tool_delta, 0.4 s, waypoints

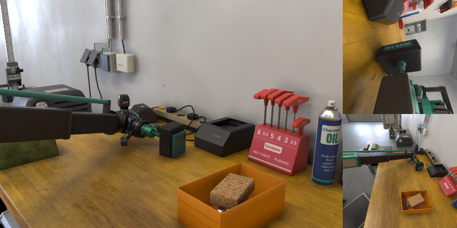R -23 392 1097, 79 9 -61, 7 -100 -5, 0. Camera 444, 0 27 96, 100 1 0

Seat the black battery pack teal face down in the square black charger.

R531577531529530474500
